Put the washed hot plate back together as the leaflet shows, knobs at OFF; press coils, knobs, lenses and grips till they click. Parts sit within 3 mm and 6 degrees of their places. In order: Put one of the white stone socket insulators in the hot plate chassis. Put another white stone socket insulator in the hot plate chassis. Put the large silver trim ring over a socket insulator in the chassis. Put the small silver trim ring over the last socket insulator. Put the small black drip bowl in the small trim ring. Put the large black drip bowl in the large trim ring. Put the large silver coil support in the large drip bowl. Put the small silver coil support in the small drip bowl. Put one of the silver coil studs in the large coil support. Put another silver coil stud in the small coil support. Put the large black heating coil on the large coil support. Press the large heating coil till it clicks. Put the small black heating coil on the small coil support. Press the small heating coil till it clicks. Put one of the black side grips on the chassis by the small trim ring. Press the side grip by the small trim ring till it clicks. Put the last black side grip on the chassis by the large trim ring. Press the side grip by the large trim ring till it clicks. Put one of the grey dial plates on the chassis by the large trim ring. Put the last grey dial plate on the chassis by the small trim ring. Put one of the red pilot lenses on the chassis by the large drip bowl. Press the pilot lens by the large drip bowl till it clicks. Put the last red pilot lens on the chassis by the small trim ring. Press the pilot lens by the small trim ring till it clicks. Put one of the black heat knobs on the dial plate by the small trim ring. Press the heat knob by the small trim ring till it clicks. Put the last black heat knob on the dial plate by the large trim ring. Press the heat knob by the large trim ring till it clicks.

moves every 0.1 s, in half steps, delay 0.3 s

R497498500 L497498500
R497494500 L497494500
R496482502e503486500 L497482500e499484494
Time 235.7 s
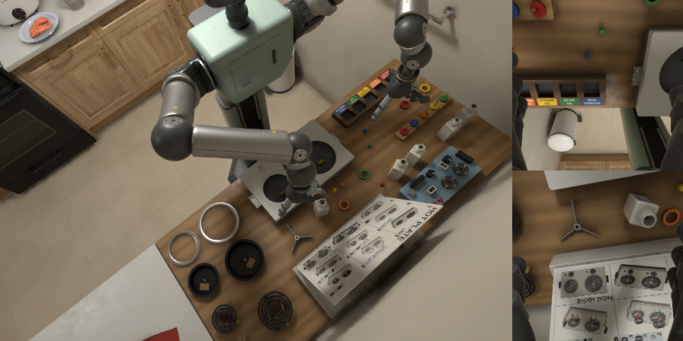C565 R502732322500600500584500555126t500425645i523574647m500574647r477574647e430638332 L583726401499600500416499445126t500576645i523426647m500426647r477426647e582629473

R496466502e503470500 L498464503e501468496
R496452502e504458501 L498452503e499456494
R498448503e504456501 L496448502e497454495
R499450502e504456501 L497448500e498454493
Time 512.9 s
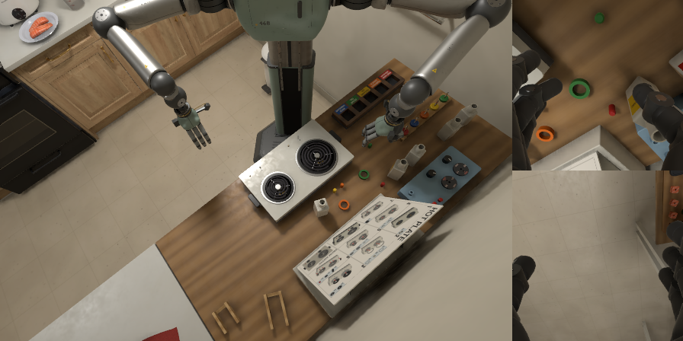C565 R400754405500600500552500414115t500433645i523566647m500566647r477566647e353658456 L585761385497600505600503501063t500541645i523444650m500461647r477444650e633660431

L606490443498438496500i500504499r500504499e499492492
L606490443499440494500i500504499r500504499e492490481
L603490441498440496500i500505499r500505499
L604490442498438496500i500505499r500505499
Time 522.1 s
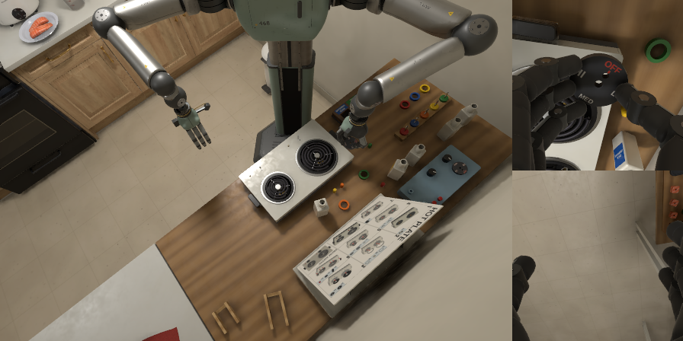C565 R400754405500600500552500414115t500433645i523566647m500566647r477566647e353658456 L549762390498600499562501422034t500525643i523478646m500473645r477483646e617659407

L400508543497562500500
L398506542497562500500
L397506544499562502500e379510453
L405510540499558502500
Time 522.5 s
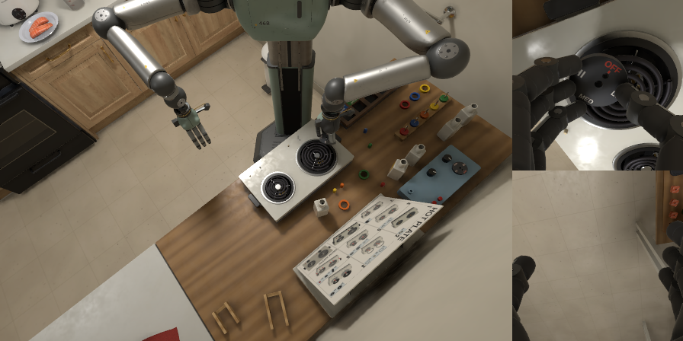C565 R399754405500600500552500414115t500433645i523566647m500566647r477566647e353658456 L525764400497600499514499401034t500525643i523478646m500473645r477483646e592662388

L431524530497548500500
L457536519499534502500
L484526510500518500500
L499508504
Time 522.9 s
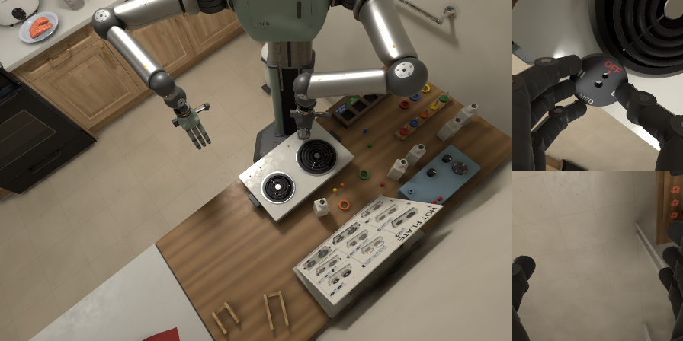C565 R399755405500600500552500414115t500433645i523566647m500566647r477566647e353658456 L506766407497600499475498403034t500525643i523478646m500473645r477483646e573664381

hold
hold
L503504500503500502500
L504510498506500505500
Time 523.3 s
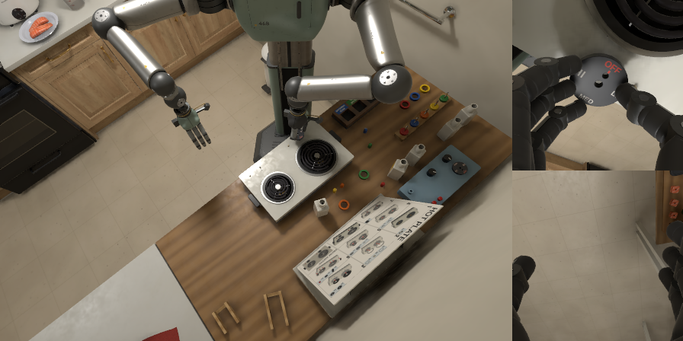C565 R400754405500600500552500414115t500433645i523566647m500566647r477566647e353658456 L502771409497600499464498407034t500525643i523478646m500473645r477483646e564669380

L507508498
L506502499
hold
hold
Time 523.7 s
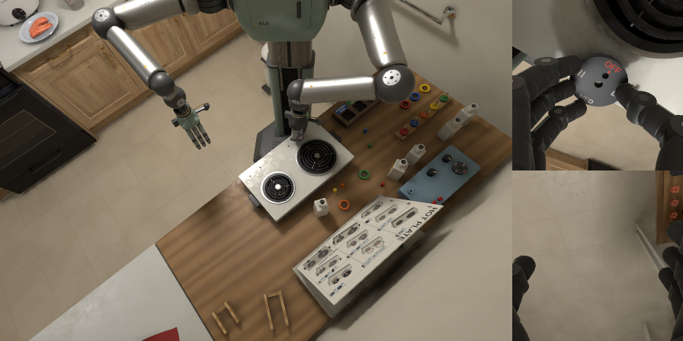C565 R399755405500600500552500414115t500433645i523566647m500566647r477566647e353658456 L502773408495600502464500407034t500525643i523478646m500473645r477483646e568670381

L500504503
L500512503501502498500
L502518504
L500520503
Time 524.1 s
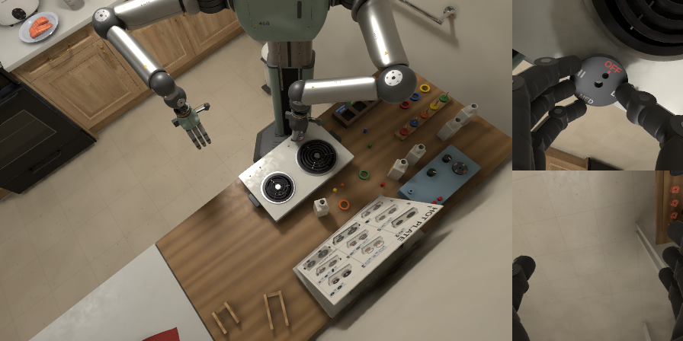C565 R399755405500600500552500414115t500433645i523566647m500566647r477566647e353658456 L502773408495600502464500407034t500525643i523478646m500473645r477483646e568670381

L502520501
L502518501
hold
L500502503
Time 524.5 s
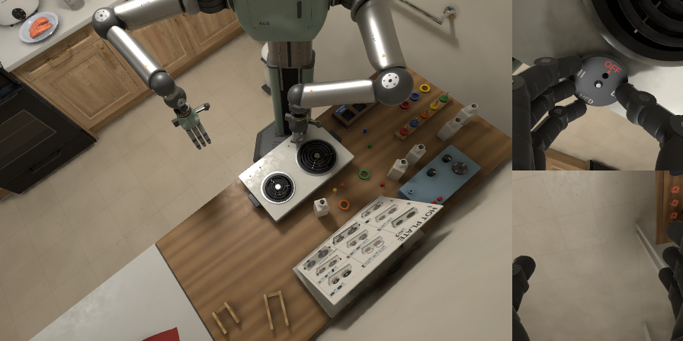C565 R399755405500600500552500414115t500433645i523566647m500566647r477566647e353658456 L502777408496600503463501407034t500525643i523478646m500473645r477483646e567673381

hold
hold
Lt500474489i500516495m500514497r500514494
Lt500490496i500503498m500504499r500500498
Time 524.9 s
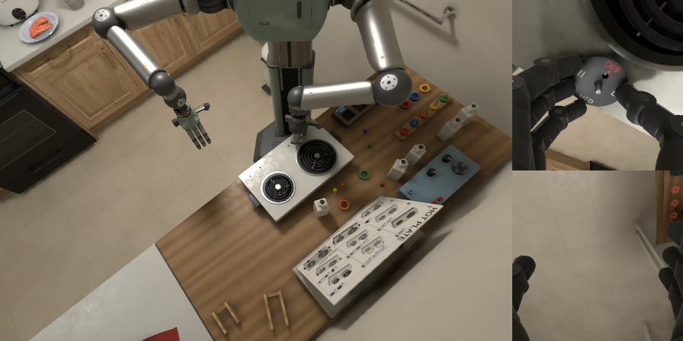C565 R399754405500600500552500414115t500433645i523566647m500566647r477566647e353658456 L502778409496600503463501407034t500525643i523478646m500473645r477483646e567674381

Lt500509501i500488500m500492501r500483500
Lt500516502i500483500m500488501r500479501
L503500502t500519502i500482501m500486501r500479501
Lt500517501i500490500m500491500r500489500
Lt500507501i500497500m500497500
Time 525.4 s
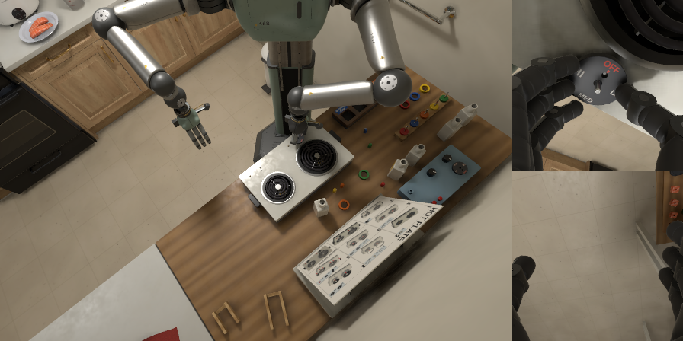C565 R399755405500600500552500414115t500433645i523566647m500566647r477566647e353658456 L502779409496600503463501407039t500527643i523473646m500470646r477476646e566674381

Lt500501500
Lm500501500
Lt500498500
hold
hold
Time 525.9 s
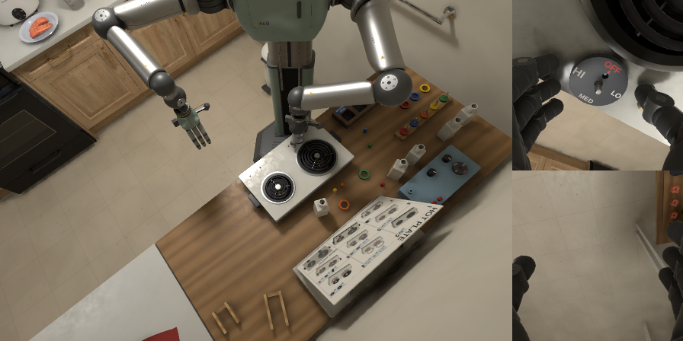C565 R399755405500600500552500414115t500433645i523566647m500566647r477566647e353658456 L502779409495600503463501407064t500541645i523460647m500460647r477460647e567674382

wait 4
L502492501
L502482501
L503480502
hold
hold
L502498501
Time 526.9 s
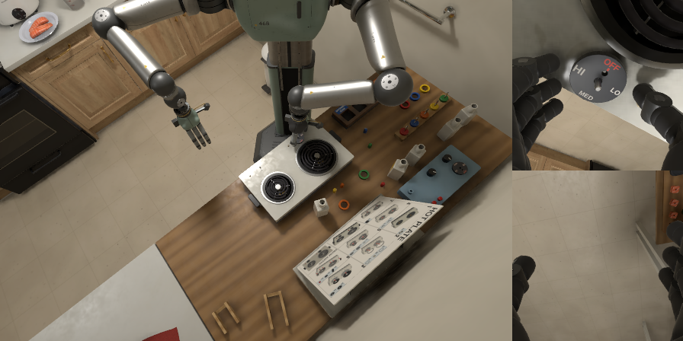C565 R399755405500600500552500414115t500433645i523566647m500566647r477566647e353658456 L502777408495600503463501407064t500541645i523460647m500460647r477460647e567673381

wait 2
L502446501e501462496
L504396501500496500500e508426493
Re499498494 L521382493500480500500e522394497
L544394486501462498500e548394510
